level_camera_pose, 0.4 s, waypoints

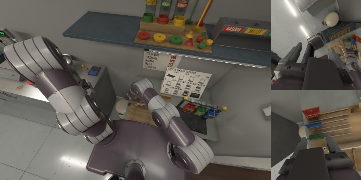R -1 861 480, 11 88 46, 97 0 -24, 67. L -334 592 333, -1 100 1, 81 0 59, 94. Base. Camera 984, 0 85 53, 100 0 0
R500715370511588546597500476067 L416648333499600501581500559094 B500500500

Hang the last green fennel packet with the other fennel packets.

R500726370511588546597500476067
